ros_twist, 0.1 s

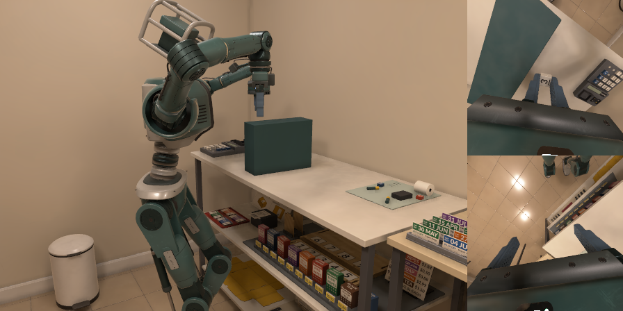R 341 -236 397, 0 0 -100, 0 100 0, 110. L 340 516 305, 1 0 -100, -75 66 -1, 21. Base. Camera 336 -1472 562, -6 97 -24, 100 6 -2

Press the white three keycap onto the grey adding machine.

right_twist: {linear: {x: 0.000, y: 0.000, z: 0.000}, angular: {x: 0.00, y: 0.00, z: 0.00}}
right_gripper: {position: 0.110}
left_twist: {linear: {x: 0.000, y: 0.000, z: 0.000}, angular: {x: 0.00, y: 0.00, z: 0.00}}
left_gripper: {position: 0.012}
cmd_vel: {linear: {x: -0.059, y: -0.002}, angular: {z: 0.13}}
